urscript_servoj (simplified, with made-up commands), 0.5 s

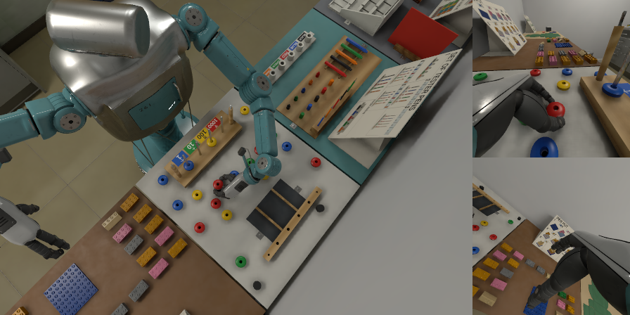R joints 30 114 25 105 113 -88 24, 393 -408 1218, 0 0 -100, 100 0 0, 96, tips 15 -12 123, 21 106 124, 4 106 125. L joints 73 14 -64 61 107 -74 -22, 503 -20 834, -59 -23 -77, -36 93 0, 20, tips 16 -22 124, 15 -71 126, 6 -44 74. Torso joints 219. Base. Camera 709 -135 1882, -22 21 -95, 68 73 1
right: servoj([0.5155, 1.9868, 0.4396, 1.8325, 1.9680, -1.5380, 0.4148])
right: rq_move(0)
right: set_thumb([0.015, -0.012, 0.123])
right: set_index([0.021, 0.106, 0.124])
right: set_middle([0.004, 0.106, 0.125])
left: servoj([1.2802, 0.2396, -1.1154, 1.0572, 1.8654, -1.2957, -0.3797])
left: rq_move(202)
left: set_thumb([0.016, -0.022, 0.124])
left: set_index([0.015, -0.071, 0.126])
left: set_middle([0.006, -0.044, 0.074])
set_torso([0.219])
set_base([0.000, 0.000, 0.0000])

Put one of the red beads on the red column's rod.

left: servoj([1.2803, 0.2396, -1.1163, 1.0566, 1.8637, -1.2961, -0.3787])
left: rq_move(246)
left: set_thumb([0.016, -0.033, 0.122])
left: set_index([0.016, -0.059, 0.123])
left: set_middle([0.006, -0.044, 0.072])
set_base([0.000, 0.000, 0.0001])
